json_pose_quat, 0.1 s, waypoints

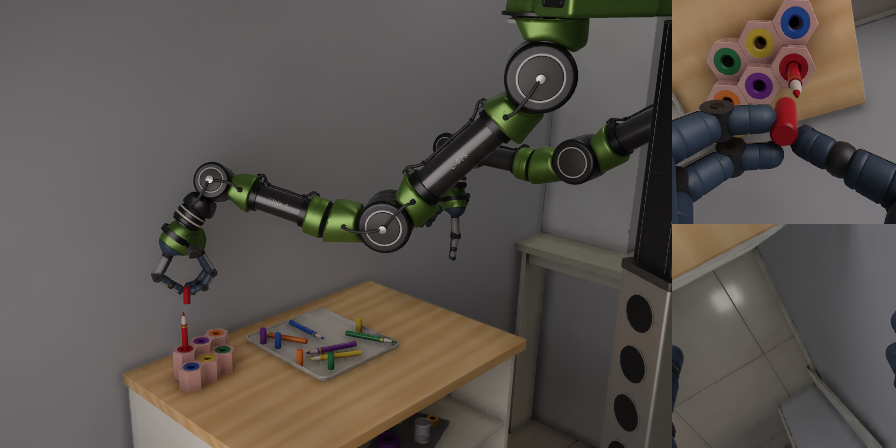R 640 132 150, 28 15 -95, 95 10 30, 126, tips 0 -75 146, 12 73 147, -12 73 147. L 378 807 182, 0 0 -100, -7 100 0, 5, tips 0 12 129, 12 -13 131, -12 -7 130. Base. Camera -1053 940 781, 91 -28 -31, -30 -96 1
{"right": {"position": [0.640, 0.132, 0.150], "rotation": [0.056, 0.653, 0.741, 0.150], "gripper": 0.126, "thumb": [0.000, -0.075, 0.146], "index": [0.012, 0.073, 0.147], "middle": [-0.012, 0.073, 0.147]}, "left": {"position": [0.378, 0.807, 0.182], "rotation": [0.002, -0.037, 0.999, -0.001], "gripper": 0.005, "thumb": [0.000, 0.012, 0.129], "index": [0.012, -0.013, 0.131], "middle": [-0.012, -0.007, 0.130]}, "base": [0.000, 0.000, 0.000]}

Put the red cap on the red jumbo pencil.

{"right": {"position": [0.639, 0.131, 0.150], "rotation": [0.055, 0.653, 0.741, 0.148]}, "left": {"position": [0.376, 0.816, 0.180], "rotation": [0.002, -0.036, 0.999, 0.003], "gripper": 0.002, "thumb": [0.000, 0.010, 0.128], "index": [0.012, -0.010, 0.129], "middle": [-0.012, -0.006, 0.131]}}
